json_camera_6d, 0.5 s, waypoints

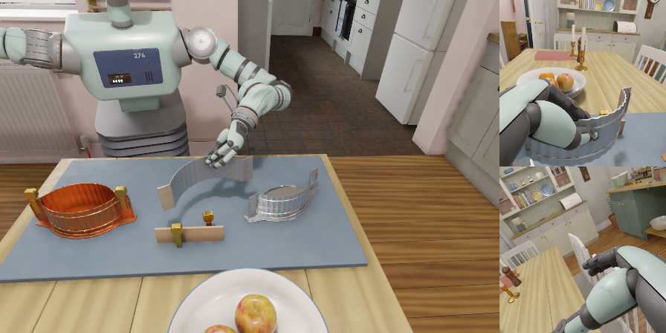R -580 -173 579, 74 65 -20, -61 51 -60, 81, tips 13 -10 103, 18 89 104, 3 90 105. L -91 -14 695, -73 66 14, -30 -50 81, 0, tips 13 -32 104, 16 -44 106, 4 -43 105. Base. Camera 562, 3 -80 -59
{"right": {"position": [-0.580, -0.173, 0.579], "rotation": [0.286, -0.566, -0.773, -0.615, 0.511, -0.601], "gripper": 0.081, "thumb": [0.013, -0.010, 0.103], "index": [0.018, 0.089, 0.104], "middle": [0.003, 0.090, 0.105]}, "left": {"position": [-0.091, -0.014, 0.695], "rotation": [-0.608, -0.556, -0.566, -0.300, -0.499, 0.813], "gripper": 0.000, "thumb": [0.013, -0.032, 0.104], "index": [0.016, -0.044, 0.106], "middle": [0.004, -0.043, 0.105]}, "base": [0.000, 0.000, 0.000]}

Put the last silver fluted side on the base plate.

{"right": {"position": [-0.580, -0.173, 0.579], "rotation": [0.286, -0.566, -0.773, -0.615, 0.510, -0.601], "gripper": 0.081, "thumb": [0.013, -0.010, 0.103], "index": [0.018, 0.089, 0.104], "middle": [0.003, 0.090, 0.105]}, "left": {"position": [0.039, -0.014, 0.774], "rotation": [-0.576, -0.532, -0.620, -0.445, -0.432, 0.784], "gripper": 0.000, "thumb": [0.014, -0.046, 0.100], "index": [0.016, -0.033, 0.102], "middle": [0.004, -0.041, 0.103]}, "base": [0.000, 0.000, 0.000]}
